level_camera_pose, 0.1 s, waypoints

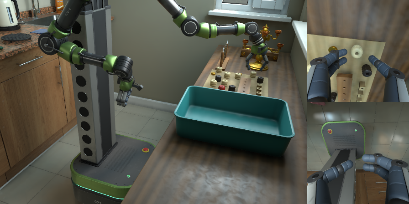R -126 634 1190, -12 99 3, -29 -1 -96, 19, tips 0 -19 130, 12 18 131, -12 17 130. L 623 547 1525, 0 100 0, 94 0 -34, 51, tips 0 35 146, 12 -33 147, -12 -34 147. Base. Camera 1376, 1 46 89, 100 -3 0
R468658548488599503471499404019t500500500i500500500m500500500 L656637631500600500594500466051t500500500i500500500m500500500 B500500500

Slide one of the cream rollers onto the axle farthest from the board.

R468659548488599503470499404018i500500499 L656641631500600500594500466042t500495500i500505500m500506500
